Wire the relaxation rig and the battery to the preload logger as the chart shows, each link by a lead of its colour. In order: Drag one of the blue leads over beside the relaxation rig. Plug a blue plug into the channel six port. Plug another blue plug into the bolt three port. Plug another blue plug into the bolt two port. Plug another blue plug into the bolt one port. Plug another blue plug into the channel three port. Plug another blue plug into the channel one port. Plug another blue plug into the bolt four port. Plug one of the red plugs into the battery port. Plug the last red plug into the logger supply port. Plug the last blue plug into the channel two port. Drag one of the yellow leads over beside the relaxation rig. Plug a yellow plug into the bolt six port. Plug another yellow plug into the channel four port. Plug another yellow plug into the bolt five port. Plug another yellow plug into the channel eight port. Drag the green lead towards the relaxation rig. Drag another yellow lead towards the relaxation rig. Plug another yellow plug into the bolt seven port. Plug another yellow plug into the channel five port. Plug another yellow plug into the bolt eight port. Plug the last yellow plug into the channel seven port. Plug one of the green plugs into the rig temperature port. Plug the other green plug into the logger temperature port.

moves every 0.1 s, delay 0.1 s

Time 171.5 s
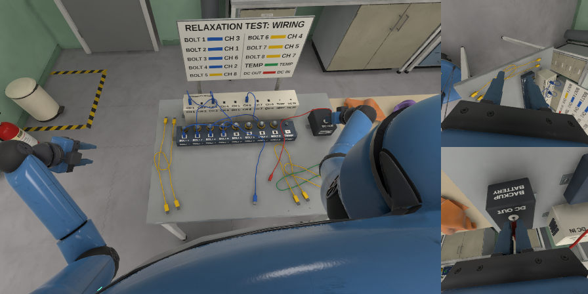C560 R626702403497583556400500494011e580634309 L392659336516586548527449582040e425648252 E479560

R499506499499500500500
R500507499
R500508499
R500509499
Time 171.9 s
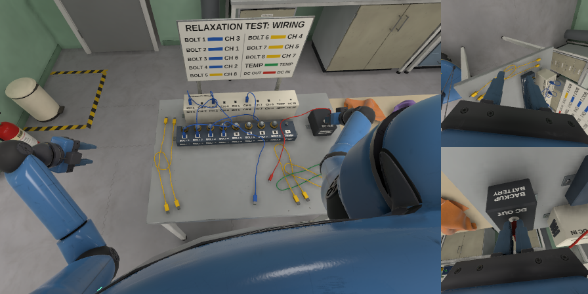C560 R627703403497582557400500494012e581634310 L392659336516586549527449582040e426648252 E479560

R500511499
R500513499
R500514499
R500512498
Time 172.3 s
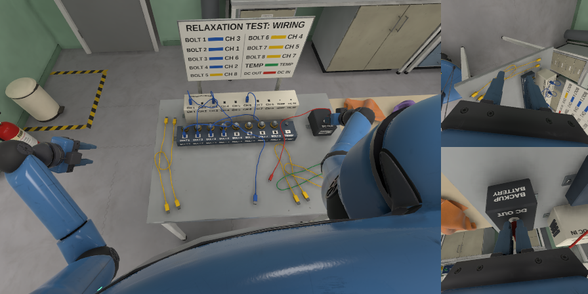C560 R627703404497582558400500494012e582633311 L392659336516586549527449582040e426648253 E479560

R500509498
R500507498
R500504498
R500503498
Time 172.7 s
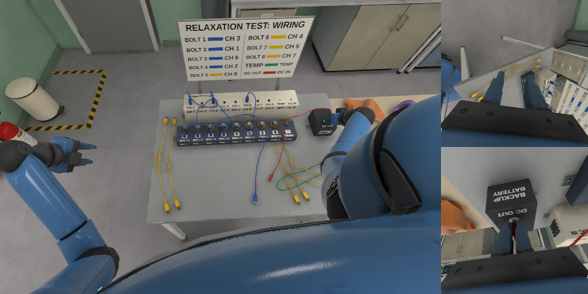C560 R627703403497582557400500494012e581633310 L392659336516586548527449582040e426648252 E479560

hold
hold
hold
R500502498
R500503498
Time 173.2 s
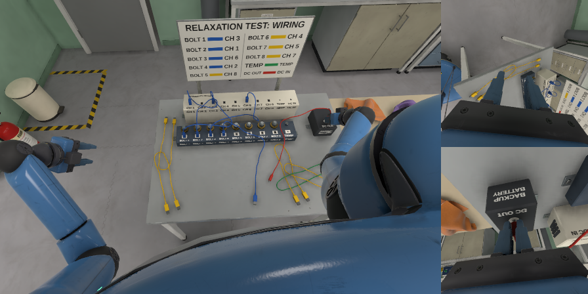C560 R627703403497582557400500494012e581633310 L392659336516586548527449582040e426647252 E479560

R500506498
R500508498
R500511498
R500513498
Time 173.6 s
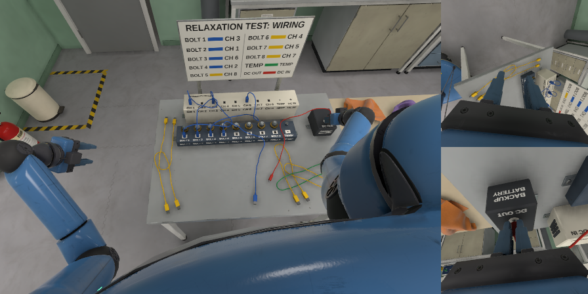C560 R627703404497582557400500494012e581633310 L392659336516586549527449582040e426648253 E479560

R500516498
R500518498
R500518498
R500513498
